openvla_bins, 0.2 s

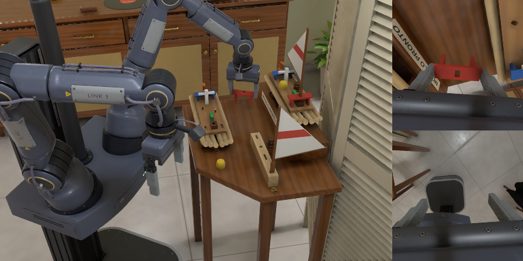R -67 98 1028, 4 80 59, -42 55 -72, 110. L 175 -139 1648, 10 69 71, -95 -15 27, 79. Base. Camera 990, -4 -80 -59

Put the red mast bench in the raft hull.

128 128 128 128 128 128 255 104 131 93 127 107 112 159 128 128 128
